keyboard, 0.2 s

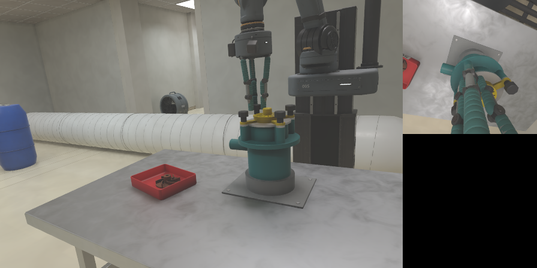R 151 113 772, 1 100 0, 87 -1 50, 25. Camera 1104, -2 23 97, 100 9 0

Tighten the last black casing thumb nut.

> e25 x9
